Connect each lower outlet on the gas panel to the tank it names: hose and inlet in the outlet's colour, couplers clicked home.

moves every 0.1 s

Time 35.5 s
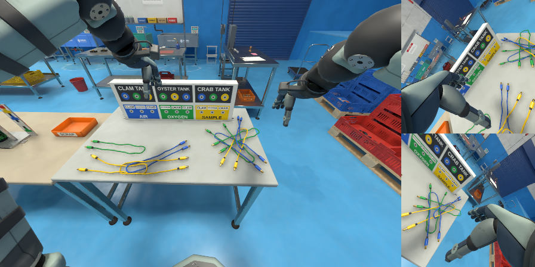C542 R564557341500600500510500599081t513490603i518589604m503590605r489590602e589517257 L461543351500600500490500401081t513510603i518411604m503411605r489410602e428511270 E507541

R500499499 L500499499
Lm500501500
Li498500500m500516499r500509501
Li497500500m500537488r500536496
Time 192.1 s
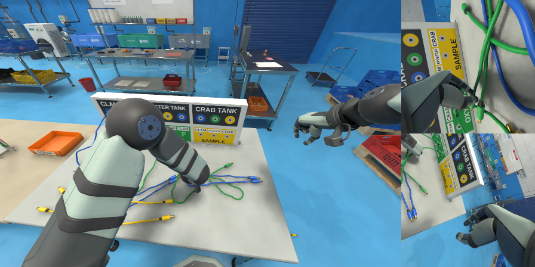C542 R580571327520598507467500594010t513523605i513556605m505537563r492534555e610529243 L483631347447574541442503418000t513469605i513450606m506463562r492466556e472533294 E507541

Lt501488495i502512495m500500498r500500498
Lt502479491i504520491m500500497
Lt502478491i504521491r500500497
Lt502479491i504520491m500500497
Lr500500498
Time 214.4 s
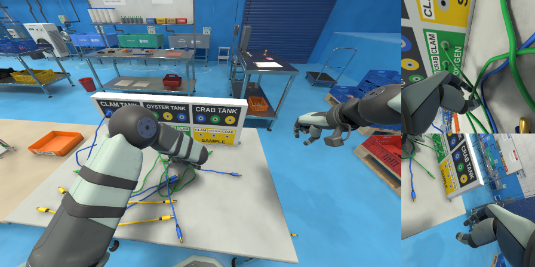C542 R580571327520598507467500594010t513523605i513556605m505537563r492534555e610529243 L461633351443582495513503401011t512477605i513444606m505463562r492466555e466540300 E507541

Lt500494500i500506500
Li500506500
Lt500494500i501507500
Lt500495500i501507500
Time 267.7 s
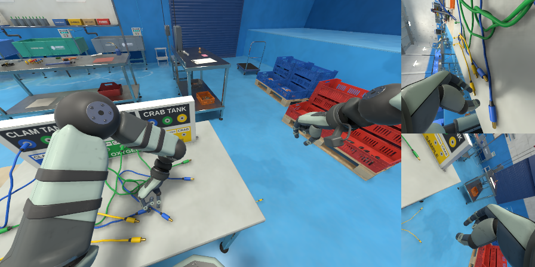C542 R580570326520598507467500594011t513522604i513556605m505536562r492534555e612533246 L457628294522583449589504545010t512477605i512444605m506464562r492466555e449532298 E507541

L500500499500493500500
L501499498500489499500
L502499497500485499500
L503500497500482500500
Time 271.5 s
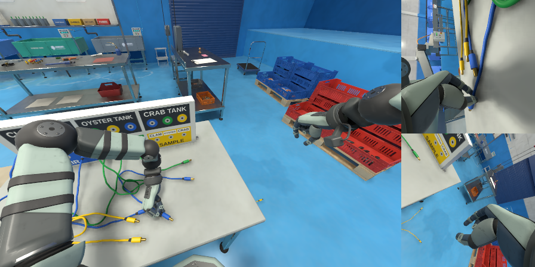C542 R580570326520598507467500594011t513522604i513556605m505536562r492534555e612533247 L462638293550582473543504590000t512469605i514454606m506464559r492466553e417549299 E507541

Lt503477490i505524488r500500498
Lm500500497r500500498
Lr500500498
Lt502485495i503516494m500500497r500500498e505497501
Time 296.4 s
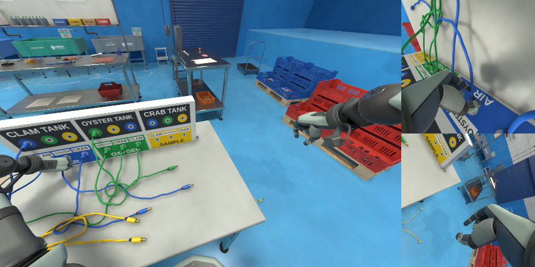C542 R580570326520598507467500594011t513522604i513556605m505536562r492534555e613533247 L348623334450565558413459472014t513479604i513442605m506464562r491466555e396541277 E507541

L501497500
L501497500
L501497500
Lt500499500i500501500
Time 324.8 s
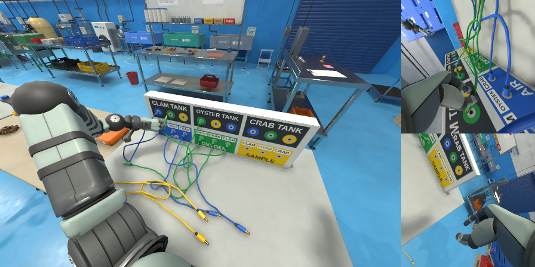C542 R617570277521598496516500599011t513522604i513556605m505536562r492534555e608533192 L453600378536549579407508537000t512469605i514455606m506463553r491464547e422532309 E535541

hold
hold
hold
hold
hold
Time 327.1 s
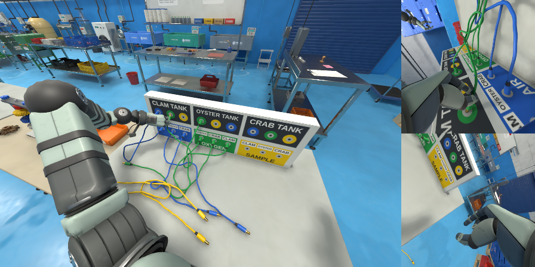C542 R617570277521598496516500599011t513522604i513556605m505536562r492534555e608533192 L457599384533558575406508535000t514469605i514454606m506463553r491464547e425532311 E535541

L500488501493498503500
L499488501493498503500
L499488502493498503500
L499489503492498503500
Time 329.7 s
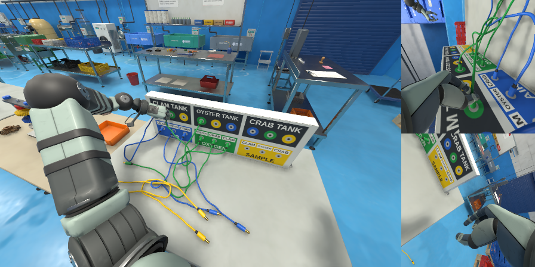C541 R617570278521598497516500599011t513522604i513556605m505536562r492534555e608533194 L457593386527572564405508530000t517468604i515456606m506463553r491464547e429529312 E535541

L503499517
hold
hold
L502499512
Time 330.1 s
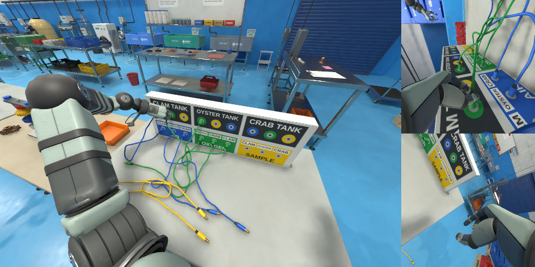C541 R617570278521598497516500599011t513522604i513556605m505536562r492534555e608533194 L457594387527573563405508530000t517467604i515456606m506463553r491464547e429529313 E535541

L501499507t498479490i503522488m500500502r500500502
L500499503t497496497i500503497m500501506r500502505
L499499499t495499500i499498500m500501508r500502506
Lt495503500i498494500m500499506r500502506
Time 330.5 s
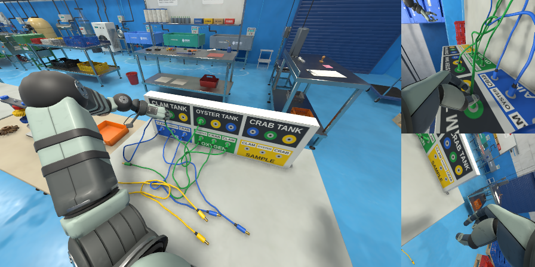C542 R617570277521598496516500599011t513522604i513556605m505536562r492534555e608533192 L457594384526572565405508530000t516469604i514454605m506464559r491466552e429527309 E535541

Lt495507500i498490500m500500504r500500504
L500498500t495511500i498486499
Lt495512500i498486499
Lt498507500i499493500
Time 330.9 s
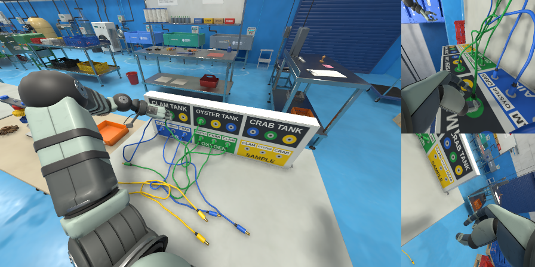C542 R617570277521598496516500599011t513522604i513556605m505536562r492534555e608533192 L457594384526571565405508530016t511480604i512440604m506464562r491466555e429527309 E535541

Lt501501500i500500501
Lt502498500
Li501503500
Li500502500
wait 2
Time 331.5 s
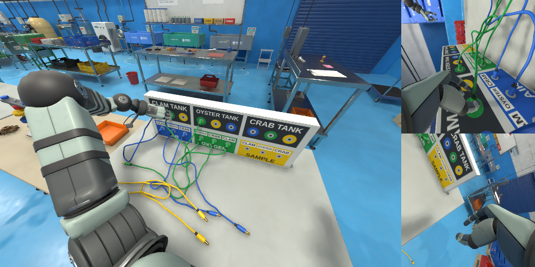C542 R617570277521598496516500599011t513522604i513556605m505536562r492534555e608533192 L457593384526571565405508530014t513479604i513442605m506464562r491466555e429527309 E535541

L500499498
L500500497
L500500496499500500500
L499499496
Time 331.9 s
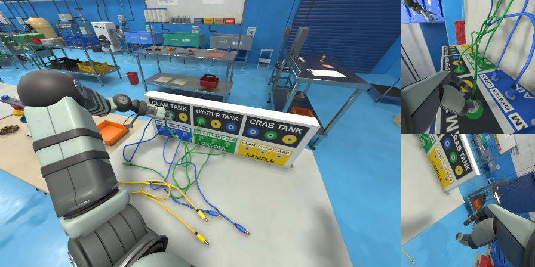C542 R617570277521598496516500599011t513522604i513556605m505536562r492534555e608533192 L457594383526572565405508530014t513479604i512442605m506464562r491466555e429527308 E535541

hold
L500499498
Lt500499500i500502500
Lt500495500i500506500
hold
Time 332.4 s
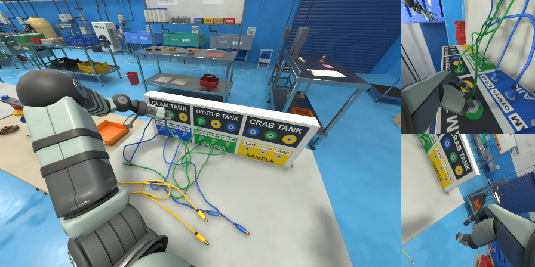C542 R617570277521598496516500599011t513522604i513556605m505536562r492534555e608533192 L457594383526572565405508530010t513477604i513446606m506464562r491466555e429526308 E535541

Lt500495500i501506500
Lt500496500i501506500
Lt500496500i501506500
Lt500496500i501506500
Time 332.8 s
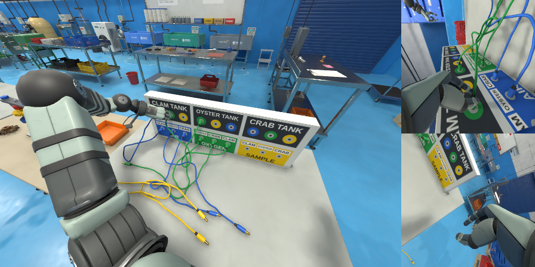C542 R617570277521598496516500599011t513522604i513556605m505536562r492534555e608533192 L457594383526572565405508530002t513472605i514452606m506464562r491466555e429526308 E535541

Lt500495500i501505500
Lt500496499i501506498
Lt501488496i502514494m500500498r500500498
Lt502481492i503520490m500500497
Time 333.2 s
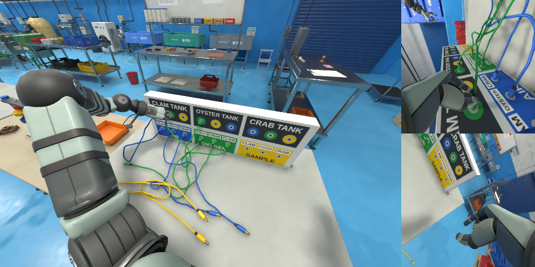C542 R617570277521598496516500599011t513522604i513556605m505536562r492534555e608533192 L457594383526572564405508530000t513470605i514454606m506464561r491466554e429526308 E535541

Lt502477491i504524489r500500497
Lt502478491m500500497
Lm500500497r500500498
Lr500500498
Lm500500497r500500498
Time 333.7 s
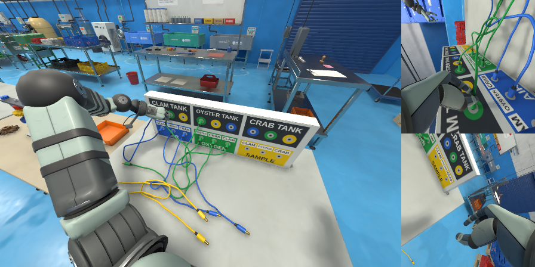C542 R617570277521598496516500599011t513522604i513556605m505536562r492534555e608533192 L457594383526572564405508530000t513470605i514454606m506464557r492466551e429526308 E535541

hold
Lt503474488i505527485m500500498r500499498
L499499500501501499500t505464480i508536476m500499498
L499499501502501499500t505463478i508537474r500499498
L499499502502500499500r500499498
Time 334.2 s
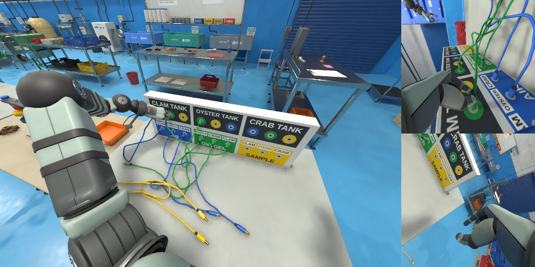C542 R617570277521598496516500599011t513522604i513556605m505536562r492534555e608533192 L456594383527571565405509530000t513469604i514455606m506463554r491465549e428527309 E535541

L499499504502500499500m500499499
L500499506502500499500
L501499508502500500500
L502500511
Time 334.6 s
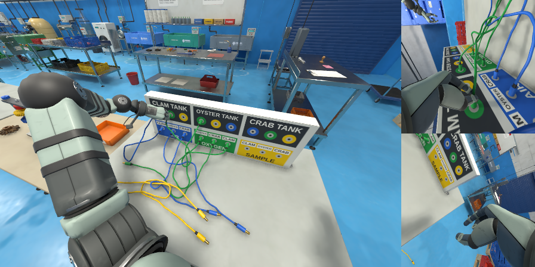C541 R617570277521598497516500599011t513522604i513556605m505536562r492534555e608533193 L457593385528570566405509531000t514468604i514454606m506462553r491464547e428528310 E535541

L503500513
L503500515
L504501516
L504502516i508539473
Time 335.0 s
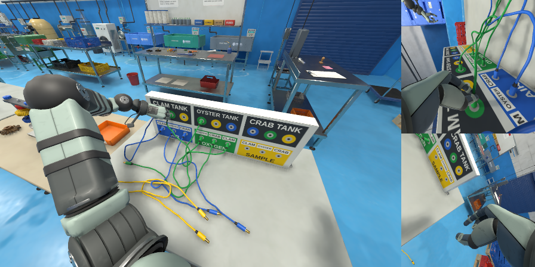C541 R617570278521598497516500599011t513522604i513556605m505536562r492534555e609533194 L457593387528570565405509532000t515468604i515453606m506462553r491464547e428529312 E535541

hold
hold
L502501514503498499500
L501501512
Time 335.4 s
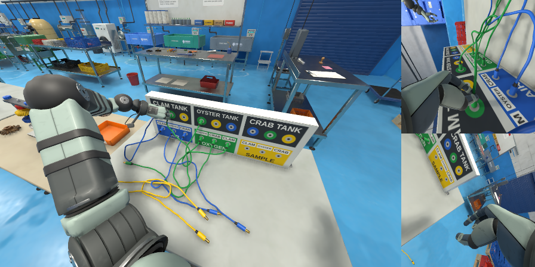C541 R617570278521598497516500599011t513522604i513556605m505536562r492534555e609533194 L457593386528569566405509531000t516468604i515453606m506462553r491464547e428529312 E535541

L500501511503498499500
L498501510504499499500
hold
L500501512
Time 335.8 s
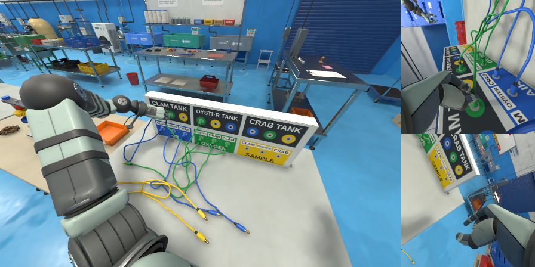C541 R617570278521598497516500599011t513522604i513556605m505536562r492534555e608533193 L456593386529568568405509531000t515468604i514453606m506462553r491464547e427529311 E535541

L501501514
L502501517
L503501518
L503502516
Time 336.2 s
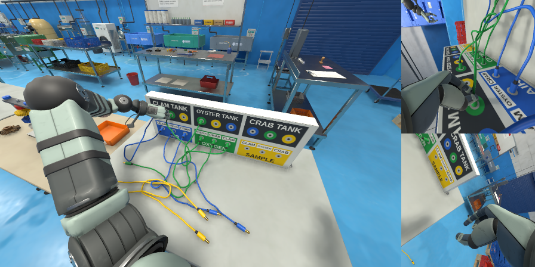C541 R617570278521598497516500599011t513522604i513556605m505536562r492534555e608533194 L457593387529568568406509531000t515468604i514453606m506462553r491464547e427530312 E535541

L503501515
hold
L502501515
hold
L502502515
hold
L502503515
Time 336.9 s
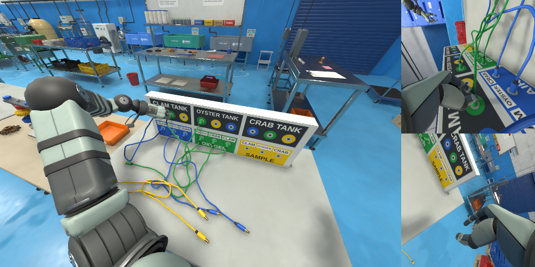C541 R617570278521598497516500599011t513522604i513556605m505536562r492534555e608533194 L457593388529568568406509532000t515468604i515453606m506462553r491464547e427530313 E535541

hold
hold
L503502515
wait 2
R501504503499502499500 L500501507t502468482i506536477m500501501
R501509500499504498500 L497500501502498499500t500483492i503520490m500501504r500501503
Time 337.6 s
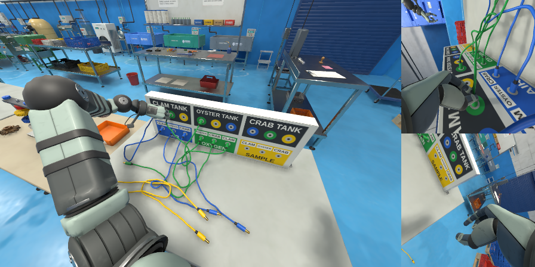C541 R617571277522598496518500598011t513522604i513556605m505536562r492534555e608533193 L456593387529567568405509531000t515468604i514453606m506462553r491464547e427530311 E535541

R500516495499507497500 L497501501t498502499i499499498m500500505r500500506
R500521487499511495500e500501493 L498500501t498509501i498491499m500501507r500500506
R499529480499516493500e497496494 Lt499509501i499490499m500502505r500501505
R499537477498519492500e493490499 Lt499509501i499491500m499500504
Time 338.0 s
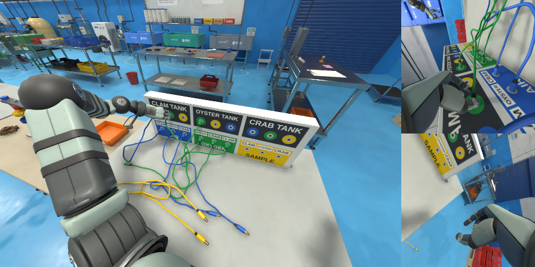C542 R617582270528595490536499593011t513522604i513556605m505536562r492534555e608534190 L455593386528566569405509530009t513476605i513445605m506464561r492465554e427529309 E535541

R500542475497521492500e490484509 L499497500t500503500m499500502r500501502
R501544473496523491500e484476522 L500493499500499501500i499500500
R501545472495523491500e478469538 L502486497498497501500t500499500i500502500m500500501
R502545472494523492500e472469555 L505480495496494502500e517482492
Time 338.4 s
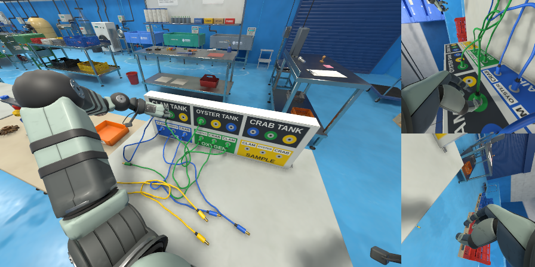C542 R618601259535590473564498577011t513522604i513556605m505536562r492534555e601524198 L456590385526568568404509527012t513478605i513443605m505464562r492466555e428527308 E535541

R502542475494522493500e469476567 L512476491493491502500e530474489
R503539477495521493500e469488572 L520476486491488503500e543470485
R503533480496518494500e474499564 L529476480488484503500e554467477
R502525484497513496500e486508547 L535480474486481503500e563470473
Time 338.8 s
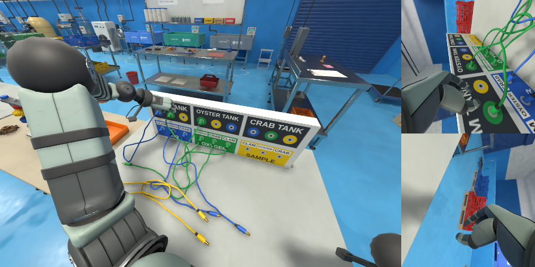C542 R619616249533584457582497557011t513522604i513556605m505536562r492534555e589518225 L465580379510579561400508506011t512477605i513444605m505464562r492466555e445514300 E535541

R501516489498508498500e493509529 L540483470485480503500e570478470
R500508493498505499500e494505517 L543485468485480502500e570486468
R500503497e496502508 L544487468485481500500e559492465
L543488469485481499500
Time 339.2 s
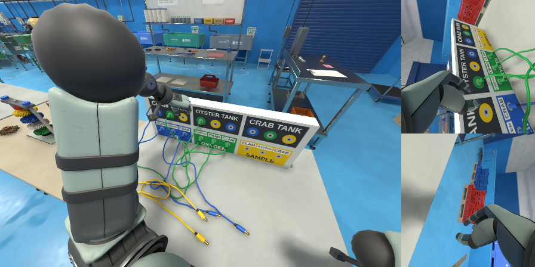C542 R619619247532583453585497552011t513522604i513556605m505536562r492534555e585520234 L483575366493590542403504476011t512477605i513444605m505464562r492466555e473507287 E535541

L541488471485481498500
L538489473486482497500
L531492478489485497500
L523494483491489497500
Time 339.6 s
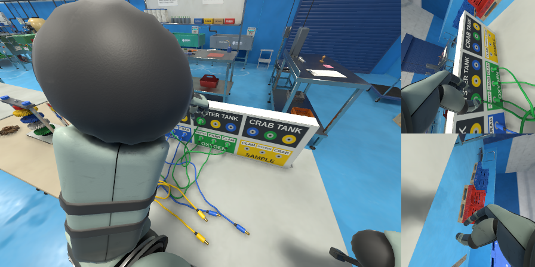C542 R619619248531583453585497552011t513522604i513556605m505536562r492534555e585520234 L498572356489597523412501453011t512477605i513444605m505464562r492466555e486507273 E535541

L514495489494493498500e503500489
L507496493497496498500
L502498496499498499500
hold
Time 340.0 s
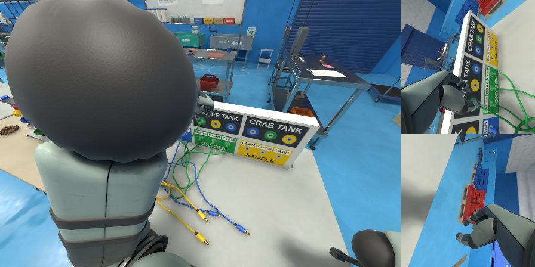C542 R619619248532583454585497552011t513522604i513556605m505536562r492534555e585520234 L501571353489598518414500448011t512477605i513444605m505464562r492466555e488507269 E535541

L500500500
hold
hold
hold
L498499499
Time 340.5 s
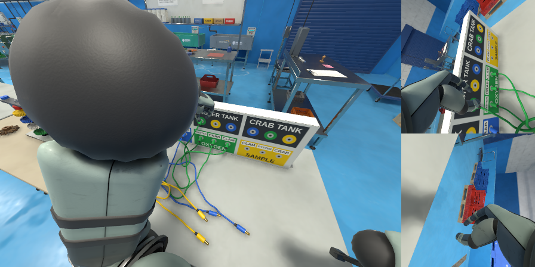C542 R619619248532583454585497552011t513522604i513556605m505536562r492534555e585520234 L502571353489598518414500448011t512477605i513444605m505464562r492466555e488507269 E535541

R500500499
hold
hold
hold
L499500499e495498501
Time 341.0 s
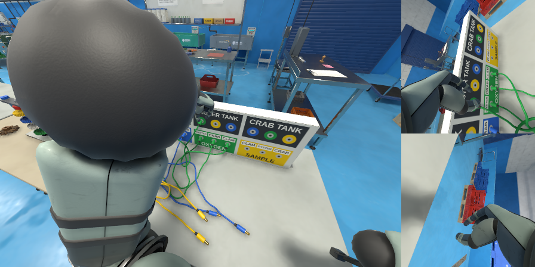C542 R619619248532583454585497552011t513522604i513556605m505536562r492534555e585520234 L501571353489598518414500448011t512477605i513444605m505464562r492466555e487507269 E535541

Le487495500
Le482493499
L499499499500500500500e482494499
Le489497501
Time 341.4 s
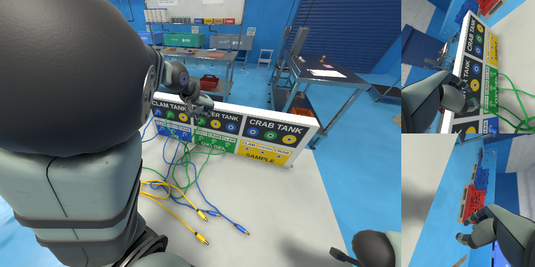C542 R619619248532583453585497552011t513522604i513556605m505536562r492534555e586520234 L501571353489598518414500448011t512477605i513444605m505464562r492466555e481504268 E535541

hold
hold
hold
B496505506
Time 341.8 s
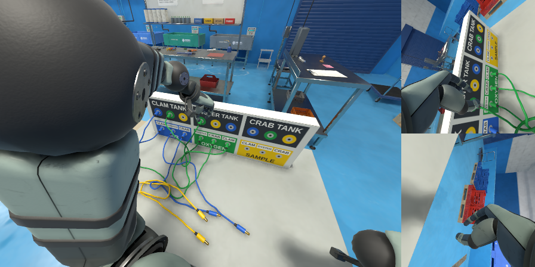C542 R619619248531583453585497552011t513522604i513556605m505536562r492534555e585520234 L501571353489598518414500448011t512477605i513444605m505464562r492466555e480504268 E535541

B490515517
B482525529
R493496500 B474534540
B467542549
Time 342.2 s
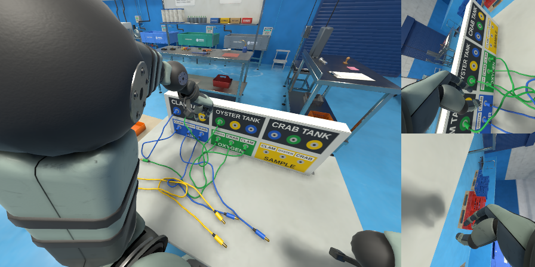C542 R618619247531583453585497552011t513522604i513556605m505536562r492534555e587520232 L500571353489598518414500448011t512477605i513444605m505464562r492466555e482504268 E535541

B463547556
B462549559
B460551561
B461550560
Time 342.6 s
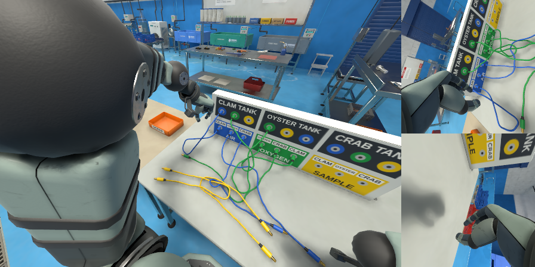C542 R619619247531583453585497552011t513522604i513556605m505536562r492534555e589520232 L501571353489598518414500448011t512477605i513444605m505464562r492466555e484504268 E535541

B463547556
B467542550
B473535542
B480527532
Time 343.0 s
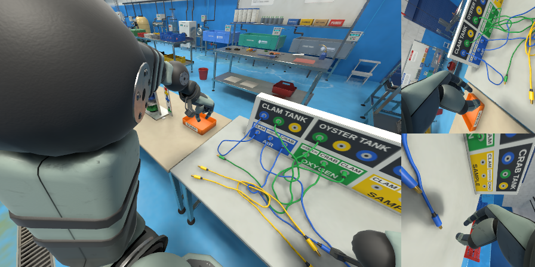C542 R620619247532583453585496552011t513522604i513556605m505536562r492534555e589520233 L502571353490598518414501448011t512477605i513444605m505464562r492466555e484504268 E535541

B488517520
hold
hold
hold
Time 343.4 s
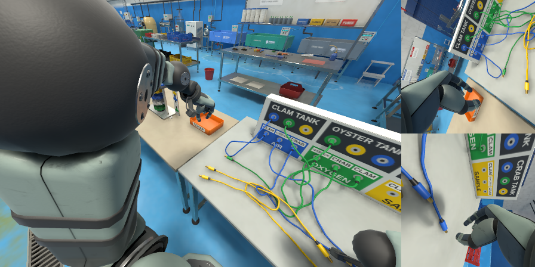C542 R620619247531583453585497552011t513522604i513556605m505536562r492534555e586521234 L502571353489598518414500448011t512477605i513444605m505464562r492466555e480504268 E535541

hold
hold
hold
hold
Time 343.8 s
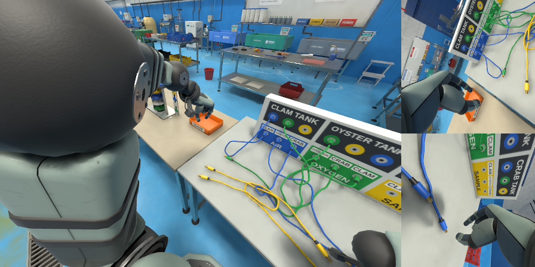C542 R619619247532583454585497552011t513522604i513556605m505536562r492534555e586520234 L501571353489598518414500448011t512477605i513444605m505464562r492466555e480504268 E535541

hold
hold
hold
R499499499
